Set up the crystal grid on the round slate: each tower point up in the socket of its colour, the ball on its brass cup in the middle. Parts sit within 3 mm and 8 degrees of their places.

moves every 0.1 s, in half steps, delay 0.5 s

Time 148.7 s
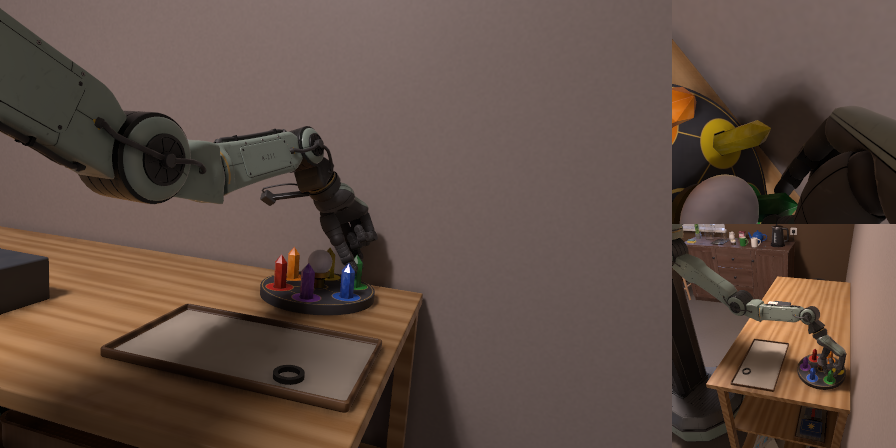C509 R514557486540591485537500593008t520535648i521574650m508552588r487548579e442507390

R501500499501488501500r500501497
R501500499501492501500
hold
hold
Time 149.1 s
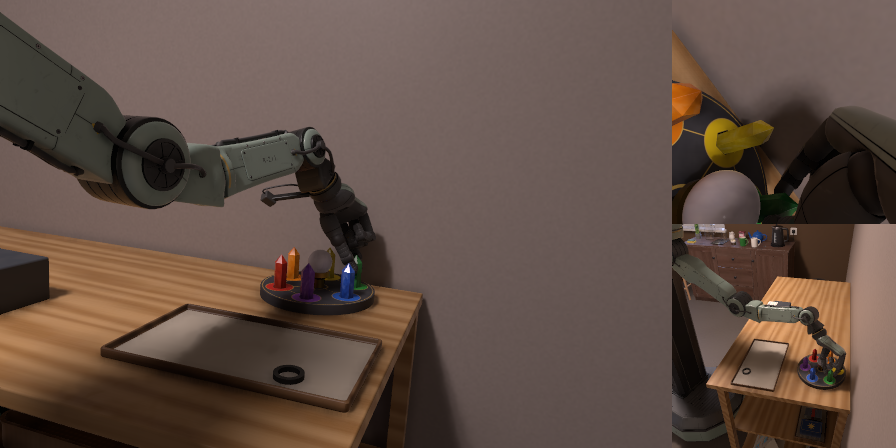C509 R513557486541590488529500596008t519536648i521573650m508552583r487549574e443509389

hold
Rt500502500i500498500
Rt501500500i500499500
Rt500499500i500501500
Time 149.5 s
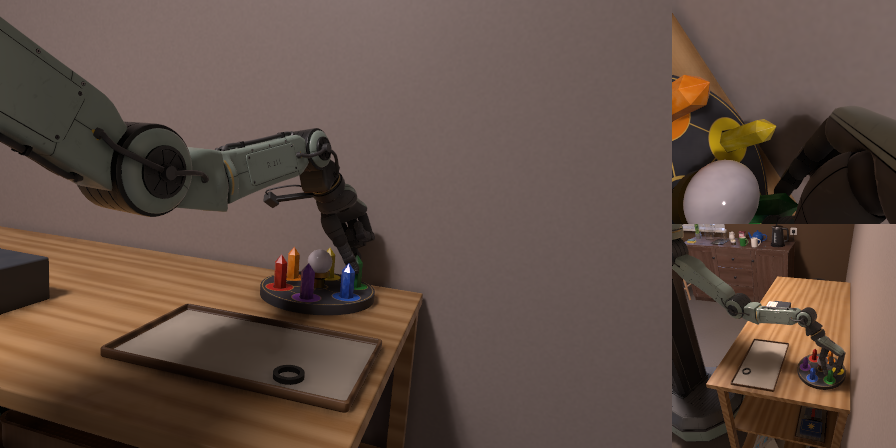C509 R514557486541591491524499597008t519536648i521573650m508552581r487549571e444510388

hold
Rt500499500i500502500
Rt500499500
Rt500495500i499505500m500500501
Rt500495500i499507500m500500503r500499504
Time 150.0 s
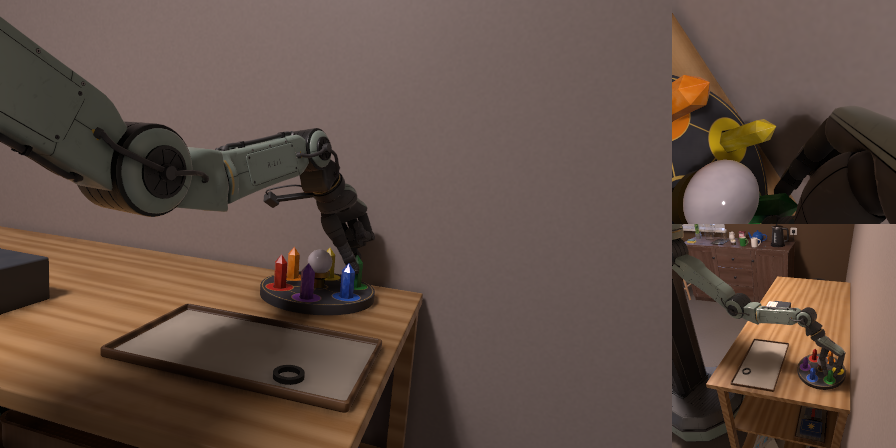C509 R514557486541591490524499597010t520534648i521574650m508552581r487549571e444510388

Rm500501504r500499506
Rt500499500i499504500m500501504r500499506
Rm500501504r500500504
Rr500500503
Rm499500503
hold
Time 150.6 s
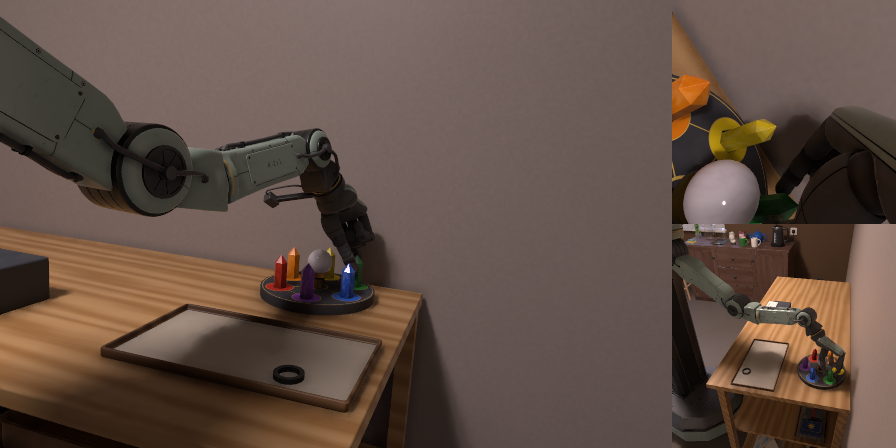C509 R514557486541591490524499597017t519530648i520580650m508552583r487549573e444510388

R497494500
R494484500m500499502
R489468502
R481450503
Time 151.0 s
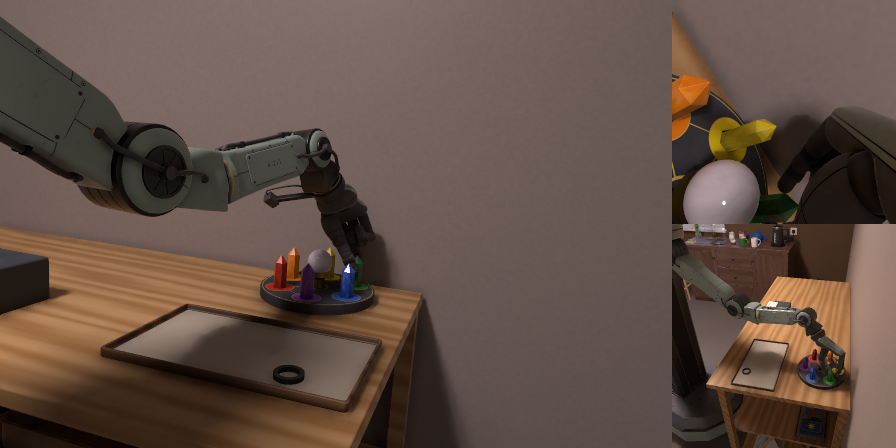C509 R514557486541591490524499597019t519529648i520583650m508553587r487548579e444510388

R469434504
R453428505503500497500
R440428505506500495500
R432434505510500493500
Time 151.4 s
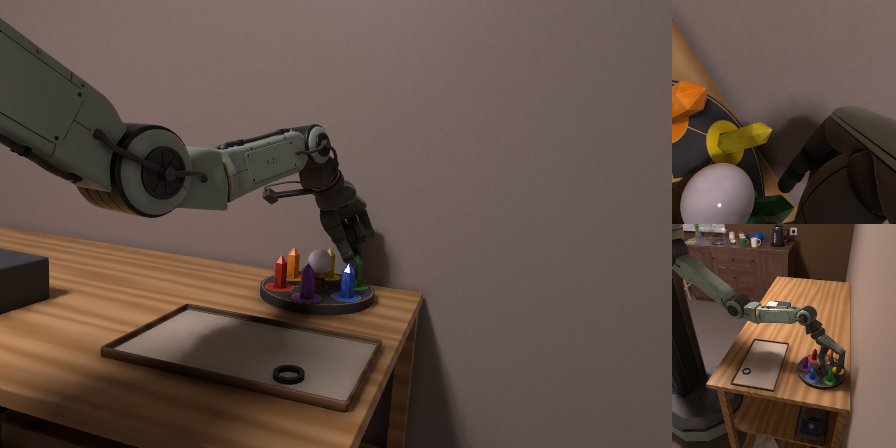C509 R512553487541591491524499597019t519529648i520583650m508552589r487548580e443510388

R427442506512500492500
R425452506512502492500
R427460506510502493500
R437470505506500495500
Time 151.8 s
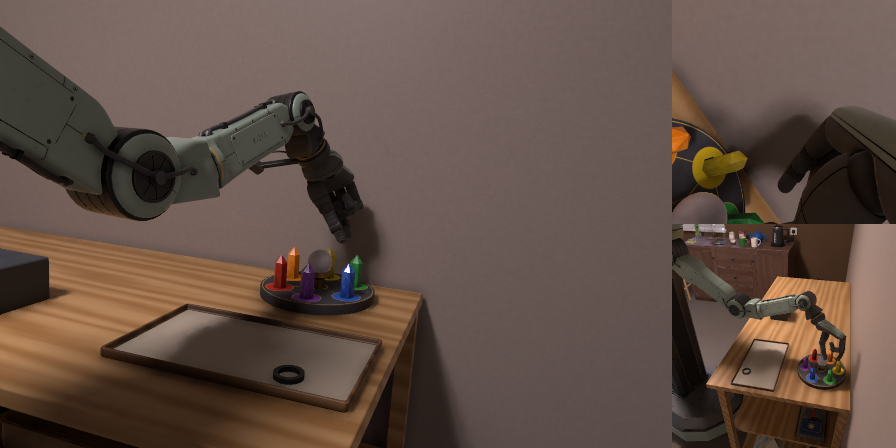C509 R503537488543590493524496597019t519529648i520583650m508552590r487548580e438513389

R455480503503500497500
R472488501
R484496501
hold
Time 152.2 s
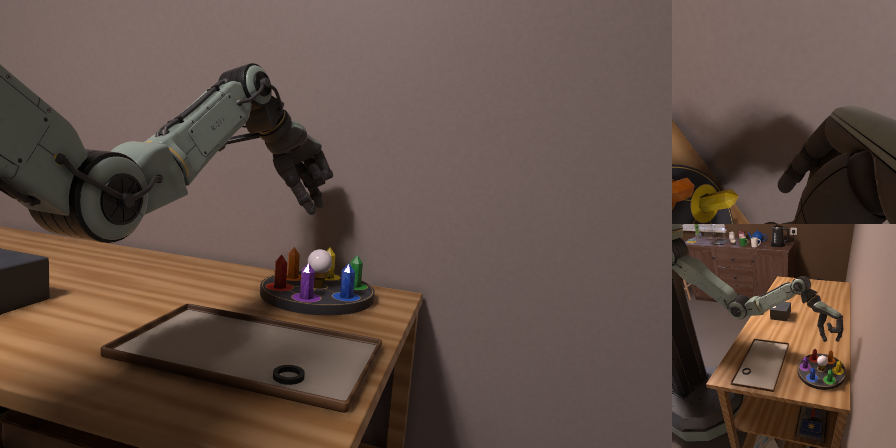C509 R485525489549587502523484596019t519529648i520583650m508552590r487548580e429520388

hold
R500498500
hold
hold
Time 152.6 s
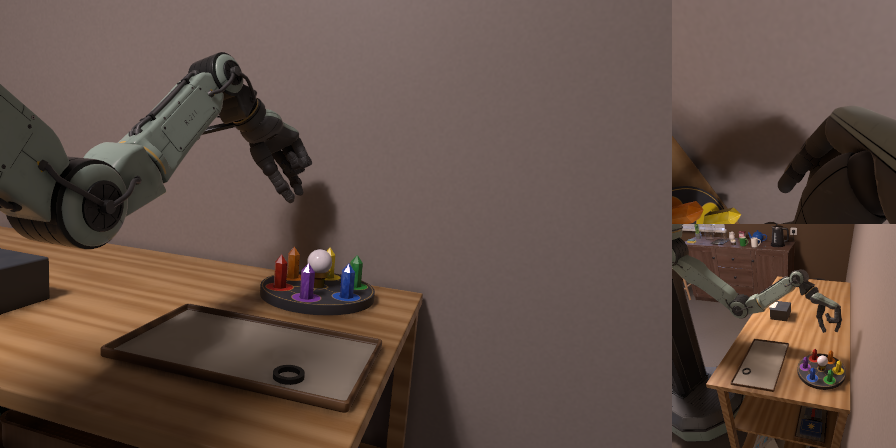C509 R479523490549587503523483596019t519529648i520583650m508552590r487548580e425521388

hold
hold
hold
hold
hold
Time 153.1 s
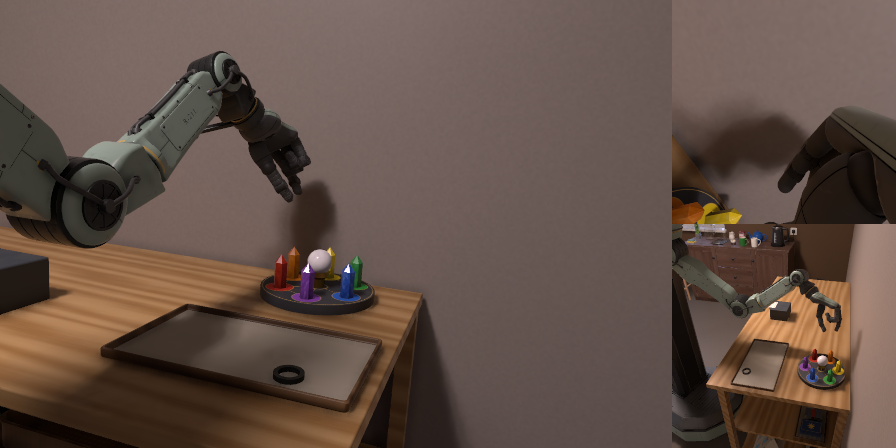C509 R479523490549587503523484596019t519529648i520583650m508552590r487548580e425521388

hold
hold
hold
hold
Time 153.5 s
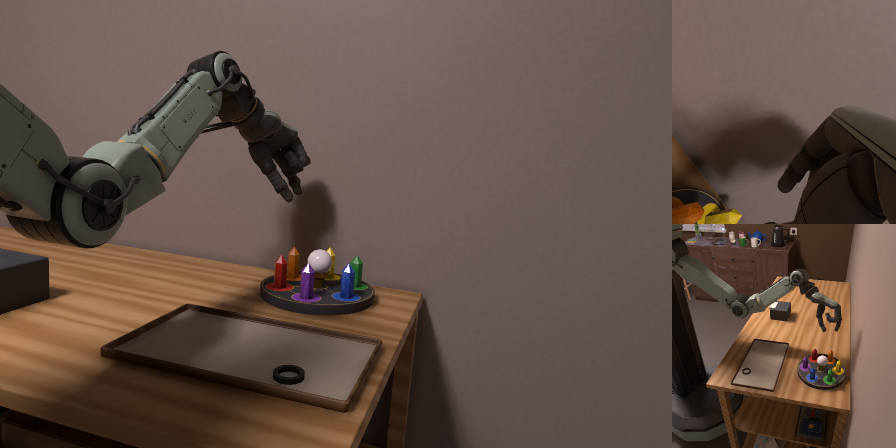C509 R479523490549587503523484596019t519529648i520583650m508552590r487548580e425520388

hold
hold
hold
hold
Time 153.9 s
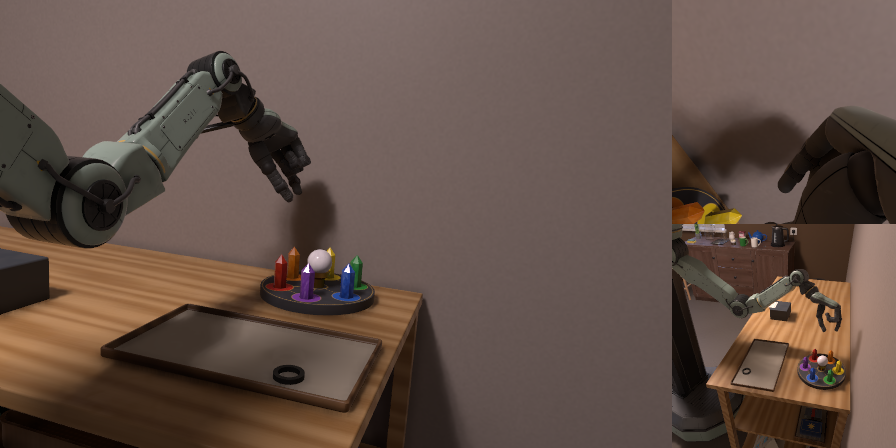C509 R479523490549587503523484596019t519529648i520583650m508552590r487548580e425520388

done
